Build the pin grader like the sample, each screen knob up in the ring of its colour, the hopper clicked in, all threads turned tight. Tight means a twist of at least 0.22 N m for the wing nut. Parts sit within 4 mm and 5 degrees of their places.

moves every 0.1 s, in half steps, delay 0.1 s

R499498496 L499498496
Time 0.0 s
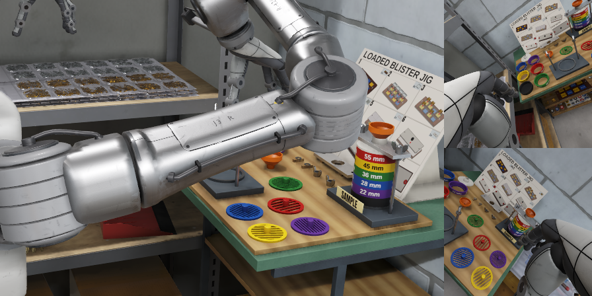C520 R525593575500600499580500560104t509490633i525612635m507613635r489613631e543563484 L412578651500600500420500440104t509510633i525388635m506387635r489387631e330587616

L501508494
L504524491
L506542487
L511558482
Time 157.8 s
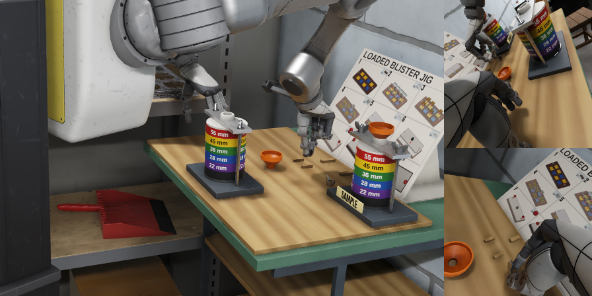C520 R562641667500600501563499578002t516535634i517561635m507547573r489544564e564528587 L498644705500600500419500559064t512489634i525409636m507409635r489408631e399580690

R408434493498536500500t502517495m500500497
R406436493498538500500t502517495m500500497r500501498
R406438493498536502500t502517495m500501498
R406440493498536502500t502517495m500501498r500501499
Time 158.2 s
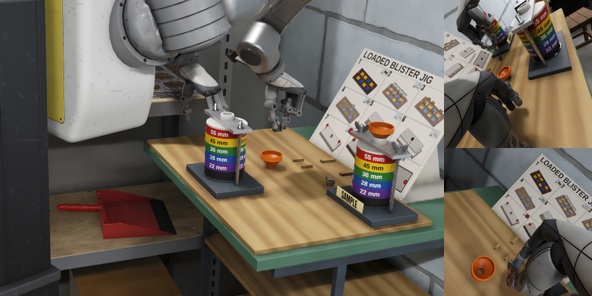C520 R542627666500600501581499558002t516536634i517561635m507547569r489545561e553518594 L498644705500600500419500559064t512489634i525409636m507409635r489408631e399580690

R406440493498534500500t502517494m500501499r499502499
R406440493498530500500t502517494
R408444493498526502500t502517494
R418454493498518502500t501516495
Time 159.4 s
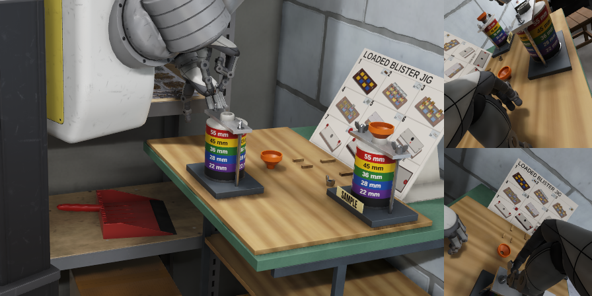C520 R508608665500600500595500532003t516536634i517561635m507548568r488547560e532509604 L498644705500600500419500559064t512489634i525409636m507409635r489408631e399580690

R503500494500514500500t501517494
R503506494500526500500t501517494
R503522496500520500500t501517494
R500534498t501516495
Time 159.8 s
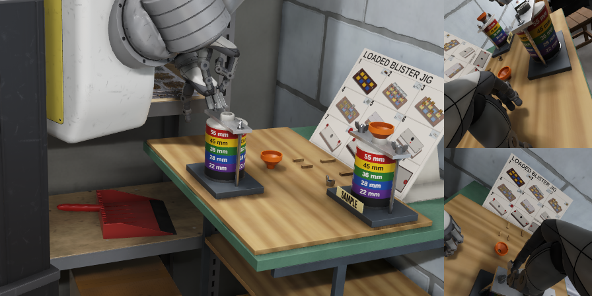C520 R508609665500600500598500522003t516536634i517561635m507548568r488547560e531510605 L498644705500600500419500559064t512489634i525409636m507409635r489408631e399580690

R501526496t501516495
R503512496t501516495
R501504496t501517495
R499504496t501517495
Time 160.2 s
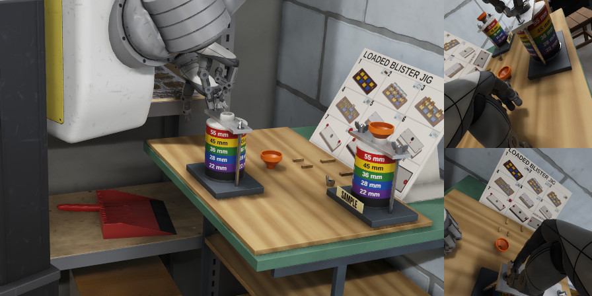C520 R509615665500600500598500519003t516536634i517561635m507548568r488547560e530514607 L498644705500600500419500559064t512489634i525409636m507409635r489408631e399580690

R499508496t501517495
R501510496t501517494
R500508498t501517494
R498504498t501517494
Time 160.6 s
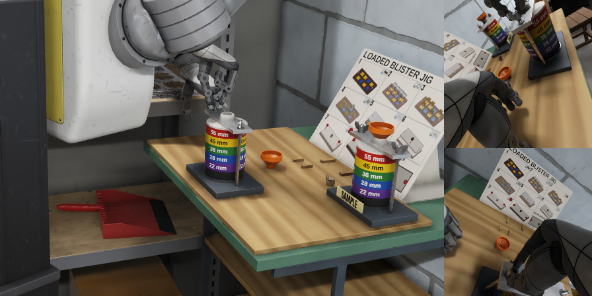C520 R509617665500600500598500519003t516536634i517561635m507548568r488547560e530516607 L498644705500600500419500559064t512489634i525409636m507409635r489408631e399580690

R499502496t501516495
Rt501516495
Rt501516495
Rt501516495
Rt501512496i502487496
Rt500504499i501496499
Rt500499500i500501500
hold
Rt500499500
Rt500499500i500501500
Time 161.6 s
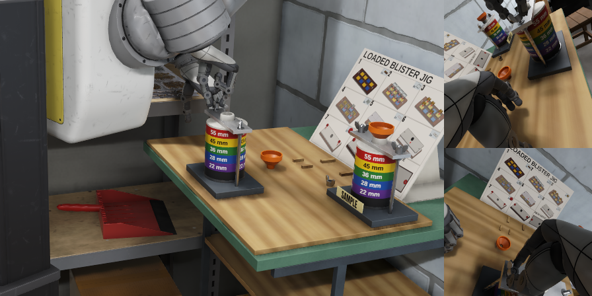C520 R509618665500600500598500519005t516534634i517563636m507548568r488547560e530516607 L498644705500600500419500559064t512489634i525409636m507409635r489408631e399580690

Rt499497500i499503500
Rt499493500i499509500m500499503r500498503
Rt499491500i499512500m500497505r501497507
Rt499492500i500511500m500499507r501497507
Rt500496500i500506500m500500504r500499507
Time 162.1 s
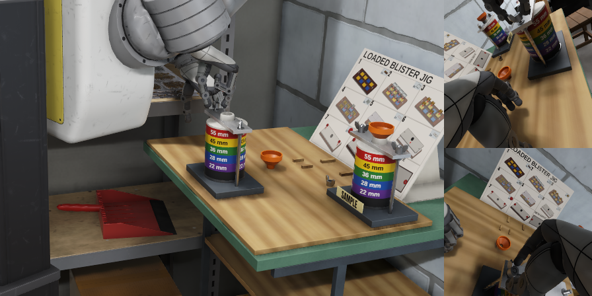C520 R509618665500600500598500519017t515526634i516573636m507546572r489544565e530516607 L498644705500600500419500559064t512489634i525409636m507409635r489408631e399580690

Rt500499500m500500503
Rm500500502r500500503
Rm500500502
Rm500500502
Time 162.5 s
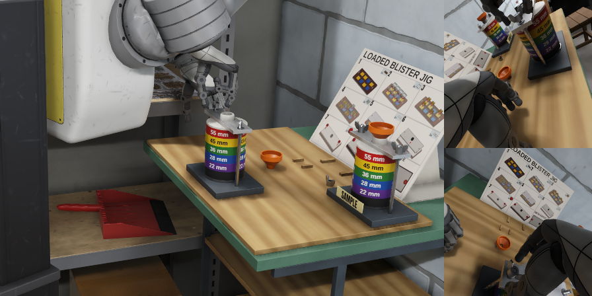C520 R509618665500600500598500519021t514524634i517577636m507546577r489544571e530516607 L498644705500600500419500559064t512489634i525409636m507409635r489408631e399580690

Rm500500502r500500501
Rm500500502
Rm500500503
hold
R500498500m500501502
R496494513
R487492526
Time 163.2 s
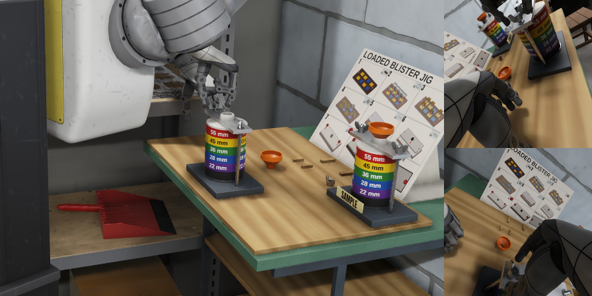C520 R508617666500600500598500519022t514524634i517577636m507547580r489544571e529517608 L498644705500600500419500559064t512489634i525409636m507409635r489408631e399580690

R477494526
R470498517
R466498506
R466498498
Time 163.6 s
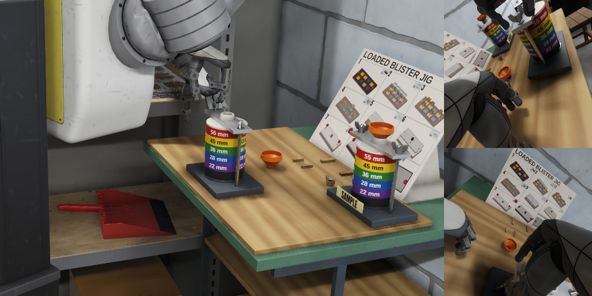C520 R503617671500600500598500519022t514524634i517577636m507547580r489544571e525519610 L498644705500600500419500559064t512489634i525409636m507409635r489408631e399580690

R474498485
R488496475
R509496481500494500500
R526498491500490500500
